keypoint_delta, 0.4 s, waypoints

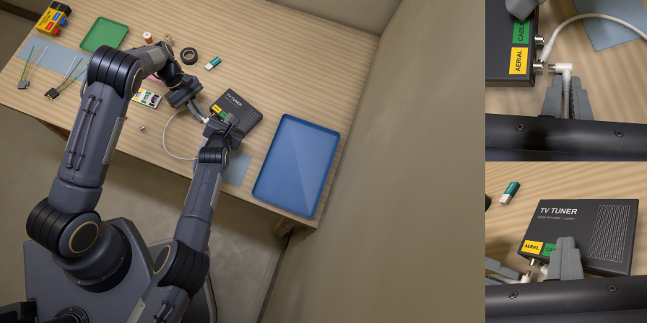R -38 961 463, 16 56 81, 90 26 -36, 0. L -136 987 483, 47 73 -50, -72 -1 -69, 9. Camera 1792, 0 95 31, 100 0 0

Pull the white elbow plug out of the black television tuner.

R499517499500507496500506496 L503502502507499506494499494
